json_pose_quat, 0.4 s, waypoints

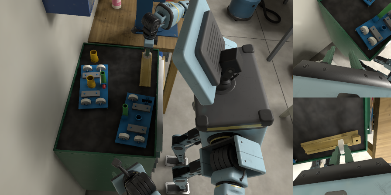R 346 -391 79, 1 0 -100, -1 -100 0, 15. L 424 281 124, 35 -44 -83, -79 -61 -1, 44. Base. Camera 381 518 1023, -4 -54 -84, -100 -4 7
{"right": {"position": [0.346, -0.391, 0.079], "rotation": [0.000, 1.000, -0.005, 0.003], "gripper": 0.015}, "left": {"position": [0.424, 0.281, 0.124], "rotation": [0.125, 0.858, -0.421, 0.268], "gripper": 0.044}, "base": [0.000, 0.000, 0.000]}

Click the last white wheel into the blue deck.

{"right": {"position": [0.339, -0.236, 0.105], "rotation": [-0.002, 0.999, -0.034, 0.001], "gripper": 0.000}}
